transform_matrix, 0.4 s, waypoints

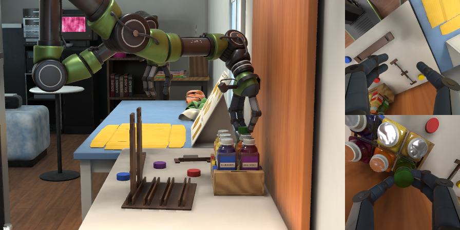R 648 55 155, 1 -1 -100, -50 87 -2, 30, tips 0 -23 145, 12 25 147, -12 24 146. L 386 365 221, 0 0 -100, 60 80 0, 57, tips 0 37 145, 12 -36 147, -12 -37 146. Base. Camera 475 -1487 425, -2 99 -15, 100 2 0
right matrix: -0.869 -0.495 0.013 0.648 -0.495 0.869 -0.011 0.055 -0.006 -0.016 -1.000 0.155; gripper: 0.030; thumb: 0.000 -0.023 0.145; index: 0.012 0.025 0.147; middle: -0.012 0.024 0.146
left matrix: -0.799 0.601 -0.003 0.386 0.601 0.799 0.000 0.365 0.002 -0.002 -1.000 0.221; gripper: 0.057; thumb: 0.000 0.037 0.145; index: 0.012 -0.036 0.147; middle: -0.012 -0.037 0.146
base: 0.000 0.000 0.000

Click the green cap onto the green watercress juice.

right matrix: -0.869 -0.494 -0.024 0.649 -0.494 0.868 0.052 0.056 -0.005 0.057 -0.998 0.151; gripper: 0.015; thumb: 0.000 -0.003 0.138; index: 0.012 0.006 0.141; middle: -0.012 0.008 0.141
left gripper: 0.058; thumb: 0.000 0.038 0.145
